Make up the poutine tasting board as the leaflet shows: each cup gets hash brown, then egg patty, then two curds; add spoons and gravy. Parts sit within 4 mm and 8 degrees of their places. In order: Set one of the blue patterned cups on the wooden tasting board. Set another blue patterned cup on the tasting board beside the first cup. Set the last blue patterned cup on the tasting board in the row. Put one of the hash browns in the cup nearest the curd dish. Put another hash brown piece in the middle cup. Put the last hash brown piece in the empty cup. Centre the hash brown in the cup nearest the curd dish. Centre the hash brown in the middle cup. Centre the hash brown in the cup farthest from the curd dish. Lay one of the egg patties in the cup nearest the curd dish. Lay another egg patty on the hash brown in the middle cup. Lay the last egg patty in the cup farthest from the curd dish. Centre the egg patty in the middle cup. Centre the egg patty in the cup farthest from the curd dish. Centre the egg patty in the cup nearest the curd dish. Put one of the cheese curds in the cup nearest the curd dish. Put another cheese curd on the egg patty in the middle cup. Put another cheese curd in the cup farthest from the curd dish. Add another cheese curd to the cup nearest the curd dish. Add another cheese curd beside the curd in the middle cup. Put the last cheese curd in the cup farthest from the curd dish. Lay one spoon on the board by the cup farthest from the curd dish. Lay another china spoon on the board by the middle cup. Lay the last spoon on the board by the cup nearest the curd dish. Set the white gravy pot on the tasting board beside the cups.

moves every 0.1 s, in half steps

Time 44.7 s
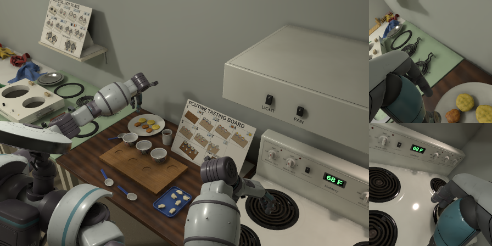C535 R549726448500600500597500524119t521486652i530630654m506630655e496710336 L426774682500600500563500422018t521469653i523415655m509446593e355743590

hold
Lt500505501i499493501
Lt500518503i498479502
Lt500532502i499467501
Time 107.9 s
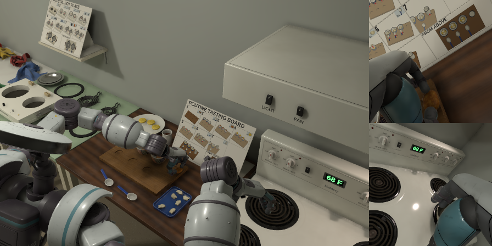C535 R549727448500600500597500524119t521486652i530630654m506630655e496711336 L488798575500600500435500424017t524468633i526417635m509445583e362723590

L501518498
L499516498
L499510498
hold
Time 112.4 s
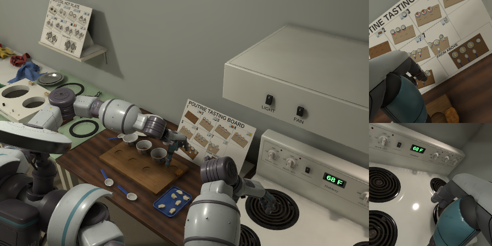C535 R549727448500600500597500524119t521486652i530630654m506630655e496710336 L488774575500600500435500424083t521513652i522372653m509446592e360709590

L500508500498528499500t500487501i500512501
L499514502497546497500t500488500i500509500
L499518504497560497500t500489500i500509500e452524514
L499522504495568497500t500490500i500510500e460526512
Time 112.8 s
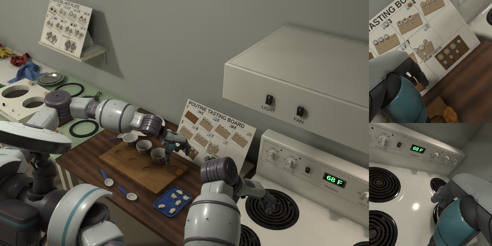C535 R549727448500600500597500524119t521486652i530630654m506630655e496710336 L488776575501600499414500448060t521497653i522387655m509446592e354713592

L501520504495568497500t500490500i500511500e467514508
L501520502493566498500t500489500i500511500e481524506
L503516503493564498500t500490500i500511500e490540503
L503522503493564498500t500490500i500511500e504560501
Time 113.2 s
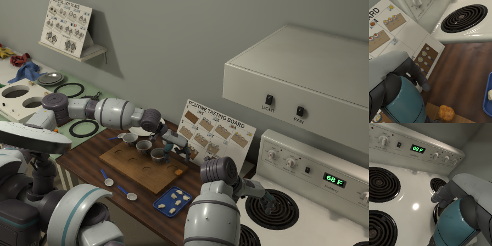C535 R549727448500600500597500524119t521486652i530630654m506630655e496710336 L488781575500600495400499495041t521485653i522401655m509446592e350719593

L504518505493564498500t500491500i501511500e522576496
L501522502494564502500t500491500i501511500e532596489
L502522501494564502500t500491500i500505500e547580482
L504520499494562502500t500496500e558550479
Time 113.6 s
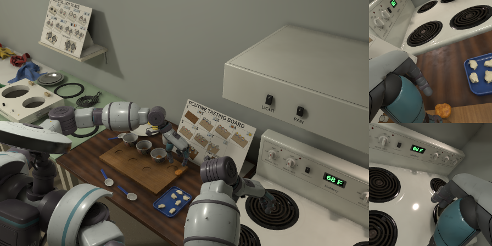C535 R549726448500600500597500524119t521486652i530630654m506630655e496710336 L489784575497600492409501541024t521474653i523413655m509446592e356735591

L504516499495550504500t500498499i500504499m500500499e553526481
L502510499497534503500t500501500i500501500m500500501
L500504500499518502500t500497500i500502500
Lt500498500i500501500m500500501
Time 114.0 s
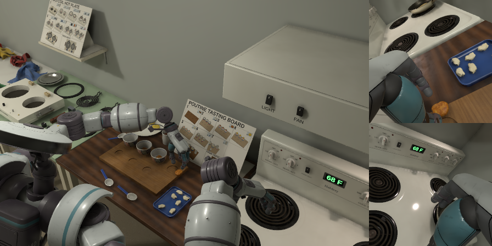C535 R549727448500600500597500524119t521486652i530630654m506630655e496710336 L489787575494599491423501564022t521472653i522414655m509446593e364739588

Lt500499500i500501500
L500500500i500499500
L502502499t500497500i500503500m500500498
L501516498502504501500t500498500i500501500m499500500
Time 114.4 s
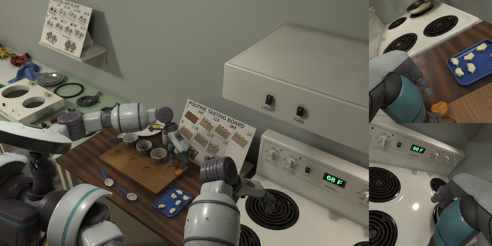C535 R549726448500600500597500524119t521486652i530630654m506630655e496710336 L489787575493599491424501565020t522471653i523415655m509446593e365739588

L501532498502510501500t500497500i500503500m500500499
L501542496500510500500t499500500i500499500m500500501
L501540496500508500500
L501532498t500501500
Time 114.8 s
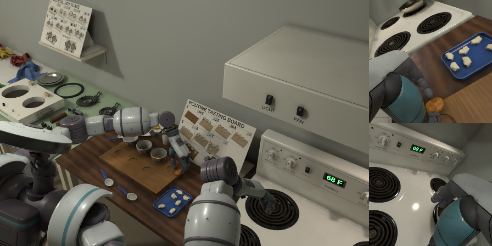C535 R549727448500600500597500524119t521486652i530630654m506630655e496710336 L489795574492599492428500569017t521469653i523416655m509446593e367743586

L502524499500502500500
L500516500
hold
hold
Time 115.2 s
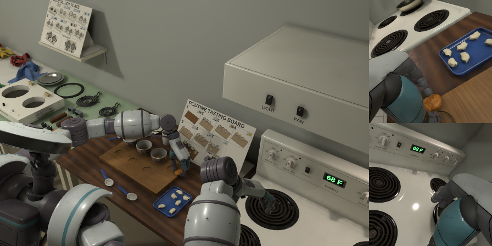C535 R549727448500600500597500524119t521486652i530630654m506630655e496710336 L489798574492599492428500570018t521469653i523415655m509446593e368746586

Lt500499500i500501500
Lt500495500i500504500
hold
Li500504500
Lt500499500i500502500
Lt500498499i500503499m500500497
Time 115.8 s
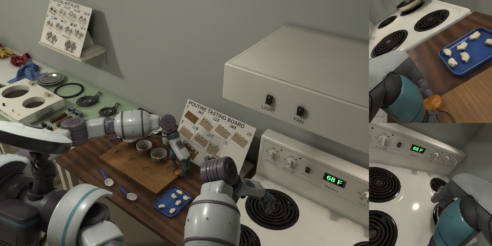C535 R549727448500600500597500524119t521486652i530630654m506630655e496710336 L489798574492599492428500570014t521466653i523418655m509446593e368745586

Lt500496499i501505499m500501496
hold
Lm500500496
Li500503499
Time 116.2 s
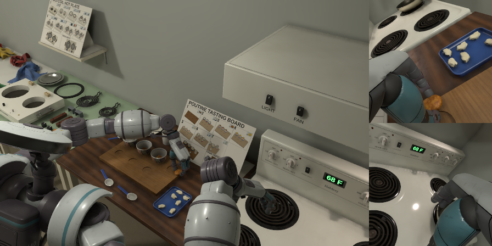C535 R549727448500600500597500524119t521486652i530630654m506630655e496710336 L489798574492599492428500570013t521466653i523419655m509447589e368745586

Lm500499497
L500498500
Le502490501
L502498499
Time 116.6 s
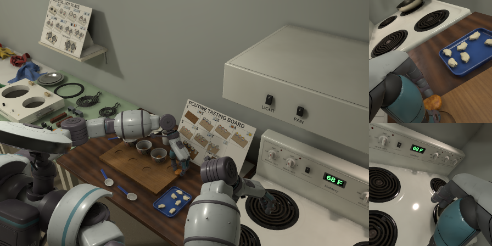C535 R549726448500600500597500524119t521486652i530630654m506630655e496710336 L489798574492599492428500570013t521466653i523419654m509445586e368745586

L500496500
hold
L500498500
L500498500
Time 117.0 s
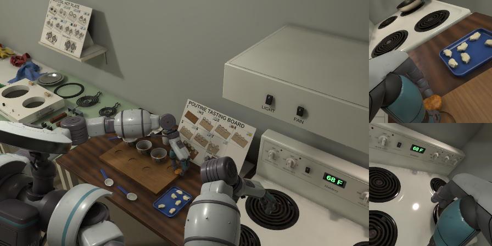C535 R549727448500600500597500524119t521486652i530630654m506630655e496710336 L490797574492599492428500570013t521466653i523419654m509445586e368744586

L500496500
L500492500
L499488498
L500484500
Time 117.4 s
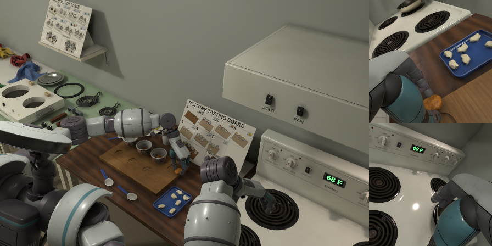C535 R549727448500600500597500524119t521486652i530630654m506630655e496710336 L490796574492599492428500570013t521466653i523419654m509445586e368743586

L500478500
L497464503500498500500
L492452509500494500500
L472450527500480500500e454468522
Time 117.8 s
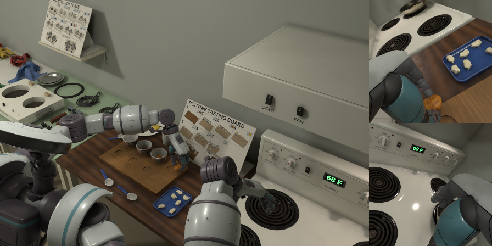C535 R549727448500600500597500524119t521486652i530630654m506630655e496710336 L489788575492599492427500568013t521466653i523419654m509445586e366740587

L447456547500464500500e415468531
L423472566500448500500e378476533
L412484576499440498500e367480528
L408494579498438499500e364480521
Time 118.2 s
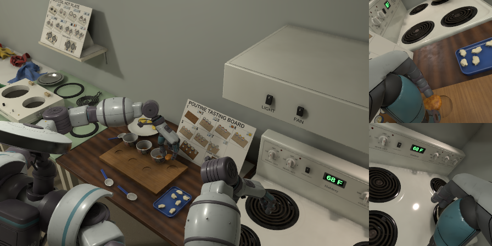C535 R549727448500600500597500524119t521486652i530630654m506630655e496710336 L475782587495599491408499539013t521466653i523419654m509445586e344734593

L408494579498438499500t501496500e370476513
L410494578500438500500
L410494578500436500500
L410492578500436500500e393470491
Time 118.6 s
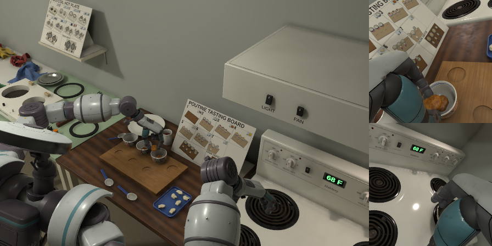C535 R549727448500600500597500524119t521486652i530630654m506630655e496711336 L456781604501599489400500493013t521466654i523419655m509445586e317729594

L408496579500438500500e405470488
L410494578502438499500
L412496576502438499500
L416494570501440502500
